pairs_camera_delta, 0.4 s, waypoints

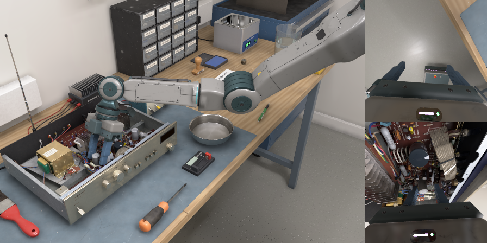R -249 105 1072, -24 96 16, 77 29 -57, 43. L -101 401 615, 1 82 57, -13 -57 81, 110. Camera 768, -1 -82 -58

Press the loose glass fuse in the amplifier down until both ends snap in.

R: position x=+0 y=+6 z=+4 rotation rx=+0.3 ry=+0.1 rz=+0.0 | L: position x=+0 y=+0 z=+0 rotation rx=+0.0 ry=+0.0 rz=+0.1
